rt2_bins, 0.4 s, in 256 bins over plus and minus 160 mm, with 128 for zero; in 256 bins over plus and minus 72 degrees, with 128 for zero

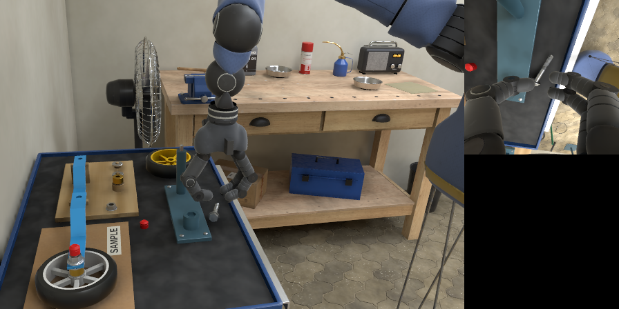R 673 -175 48, 2 0 -100, -99 -11 -1, 23, tips 0 -24 159, 15 22 160, -15 22 160. Camera 910 666 531, -27 -87 -40, -96 28 5

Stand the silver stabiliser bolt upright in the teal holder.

0 130 132 127 129 127 157 217 128 128 128 128 128 128 128 128 128
